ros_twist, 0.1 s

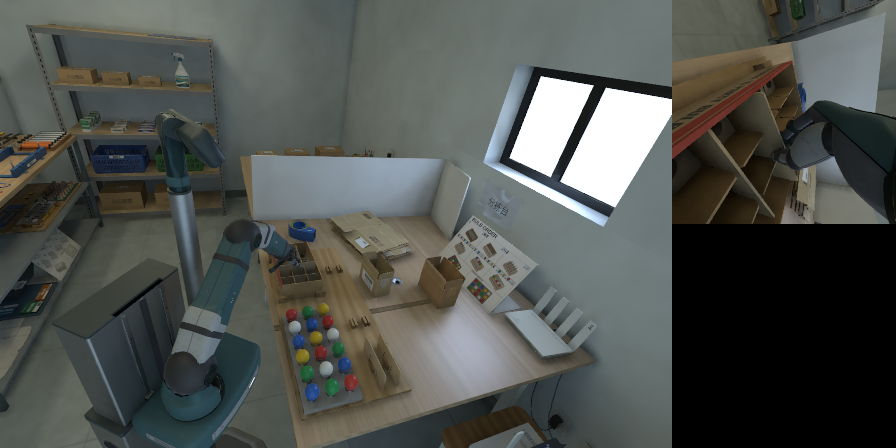R 28 694 853, 41 37 -84, -62 78 4, 0, tips 15 39 124, 24 53 126, 7 53 125. Base. Camera 482 -369 1761, -24 83 -51, 94 33 10

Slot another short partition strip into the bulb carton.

twist: {linear: {x: 0.002, y: -0.001, z: -0.006}, angular: {x: -0.06, y: -0.02, z: 0.00}}
gripper: {position: 0.000}
thumb: {thumb_x: 0.000, thumb_y: 0.000, thumb_z: 0.000}
index: {index_x: 0.000, index_y: 0.000, index_z: 0.000}
middle: {middle_x: 0.000, middle_y: 0.000, middle_z: 0.000}
cmd_vel: {linear: {x: 0.000, y: 0.000}, angular: {z: 0.00}}
